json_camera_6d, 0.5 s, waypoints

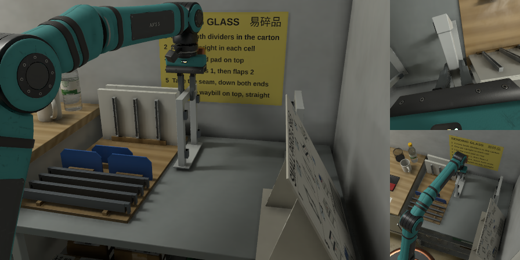R -23 -102 1099, 2 93 37, -97 -7 21, 20. Base. Camera 509, -2 -93 -36
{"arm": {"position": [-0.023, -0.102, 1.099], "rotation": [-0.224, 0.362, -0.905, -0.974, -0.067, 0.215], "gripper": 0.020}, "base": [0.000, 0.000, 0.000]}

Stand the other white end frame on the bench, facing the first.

{"arm": {"position": [-0.023, -0.098, 1.101], "rotation": [-0.224, 0.361, -0.905, -0.974, -0.067, 0.215], "gripper": 0.000}, "base": [0.000, 0.000, 0.000]}
